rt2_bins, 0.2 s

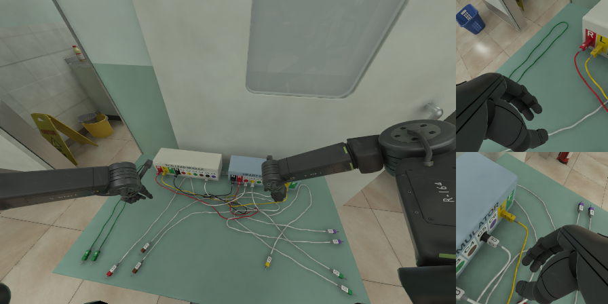R 470 -172 122, 31 31 -90, -15 -92 -37, 19, tips 13 23 104, 20 55 106, 5 55 105, -8 34 55, -18 33 50. L 420 310 166, 7 -32 -94, -29 -91 29, 19, tips 12 -23 104, 20 -55 105, 5 -55 105, -8 -34 55, -18 -32 50. Base. Camera 135 2 694, 70 0 -71, 1 -100 0

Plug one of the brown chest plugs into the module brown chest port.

0 119 95 140 135 119 120 194 128 128 128 128 128 128 128 128 128 128 128 128 128 128 128 121 128 125 124 130 158 194 128 128 128 128 128 128 128 128 128 128 128 128 128 128 128 128 128 128
